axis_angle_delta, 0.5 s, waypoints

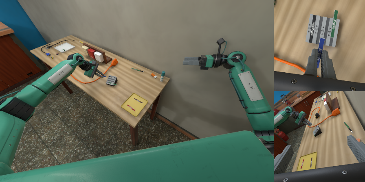R 578 -370 275, 51 82 -25, 74 -57 -36, 110. L 753 158 81, 15 -53 -84, -78 45 -43, 8. Camera 131 -13 620, 62 -10 -78, -16 -99 0

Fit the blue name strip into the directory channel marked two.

right position: 0.0 0.0 0.0; rotation: -0.44 -0.90 0.06 0.1
left position: 1.2 0.3 -1.3; rotation: 0.80 -0.41 0.43 6.7; gripper: 0.7
